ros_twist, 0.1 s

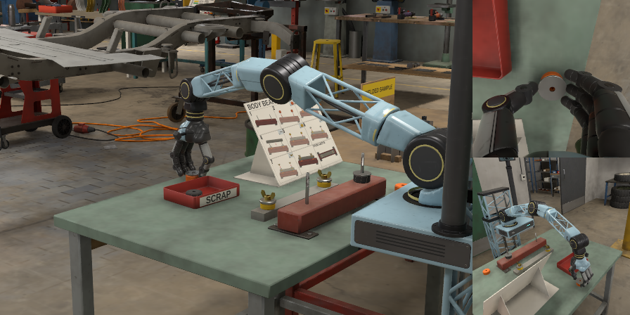R 981 -178 39, 4 0 -100, 100 -6 4, 52, tips 0 -37 176, 30 32 178, 0 39 178, -30 32 178. Base. Camera -618 1790 727, 57 -79 -25, -81 -59 0

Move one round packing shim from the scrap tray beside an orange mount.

twist: {linear: {x: 0.001, y: 0.000, z: -0.008}, angular: {x: 0.00, y: 0.00, z: 0.00}}
gripper: {position: 0.049}
thumb: {thumb_x: 0.000, thumb_y: -0.025, thumb_z: 0.005}
index: {index_x: 0.000, index_y: 0.000, index_z: 0.000}
middle: {middle_x: 0.000, middle_y: 0.035, middle_z: 0.005}
ring: {ring_x: 0.000, ring_y: 0.000, ring_z: 0.000}
cmd_vel: {linear: {x: 0.000, y: 0.000}, angular: {z: 0.00}}
